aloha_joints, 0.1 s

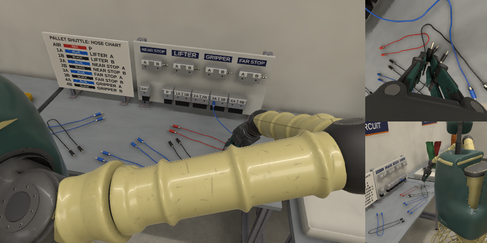R joints 118 51 34 104 -57 -31 43, 757 -291 891, 20 41 -89, -27 -85 -46, 12. Torso joints 688. Base. Camera 3 -553 1665, 63 43 -65, 59 -81 3
[2.065, 0.887, 0.586, 1.810, -0.991, -0.535, 0.746, 0.11, 0.688, 0.000, 0.000, 0.000]

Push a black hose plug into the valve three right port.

[1.905, 0.883, 0.802, 1.678, -0.834, -0.704, 0.394, 0.00, 0.688, 0.000, 0.000, 0.000]
